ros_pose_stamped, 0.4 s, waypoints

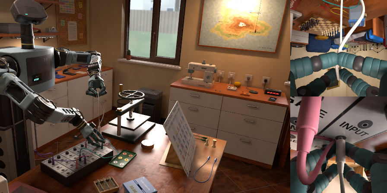R 438 49 838, 67 19 -72, -30 95 -3, 0, tips 17 -4 129, 19 8 130, -19 7 133, -19 -5 132. L 418 54 1115, 44 -75 -50, 86 51 0, 0, tips 19 4 110, 19 -6 110, -19 -6 129, -19 7 129. Base. Camera 943 -1064 1509, -22 93 -30, 97 25 6
right_pose: {position: {x: 0.4384, y: 0.0488, z: 0.8381}, orientation: {x: -0.148, y: 0.915, z: 0.043, w: 0.372}}
right_gripper: {position: 0.0000}
right_thumb: {thumb_x: 0.0175, thumb_y: -0.0037, thumb_z: 0.1292}
right_index: {index_x: 0.0186, index_y: 0.0078, index_z: 0.1297}
right_middle: {middle_x: -0.0186, middle_y: 0.0068, middle_z: 0.1328}
right_ring: {ring_x: -0.0186, ring_y: -0.0054, ring_z: 0.1323}
left_pose: {position: {x: 0.4178, y: 0.0537, z: 1.1148}, orientation: {x: 0.429, y: 0.752, z: -0.250, w: 0.434}}
left_gripper: {position: 0.0000}
left_thumb: {thumb_x: 0.0186, thumb_y: 0.0035, thumb_z: 0.1100}
left_index: {index_x: 0.0186, index_y: -0.0065, index_z: 0.1099}
left_middle: {middle_x: -0.0186, middle_y: -0.0063, middle_z: 0.1295}
left_ring: {ring_x: -0.0186, ring_y: 0.0068, ring_z: 0.1293}
base: {forward: 0.0000, left: 0.0000, turn_left: 0.000}

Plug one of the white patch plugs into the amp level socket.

right_pose: {position: {x: 0.4338, y: 0.0453, z: 0.8284}, orientation: {x: -0.150, y: 0.919, z: 0.042, w: 0.363}}
right_thumb: {thumb_x: 0.0185, thumb_y: 0.0186, thumb_z: 0.1142}
right_index: {index_x: 0.0186, index_y: -0.0282, index_z: 0.1037}
right_middle: {middle_x: -0.0186, middle_y: -0.0337, middle_z: 0.0996}
right_ring: {ring_x: -0.0186, ring_y: 0.0349, ring_z: 0.0992}
left_pose: {position: {x: 0.4184, y: 0.0534, z: 1.1151}, orientation: {x: 0.429, y: 0.752, z: -0.250, w: 0.433}}
left_thumb: {thumb_x: 0.0186, thumb_y: -0.0109, thumb_z: 0.0970}
left_index: {index_x: 0.0186, index_y: 0.0149, index_z: 0.0872}
left_middle: {middle_x: -0.0186, middle_y: -0.0026, middle_z: 0.1280}
left_ring: {ring_x: -0.0186, ring_y: 0.0027, ring_z: 0.1277}
base: {forward: 0.0000, left: -0.0001, turn_left: 0.000}
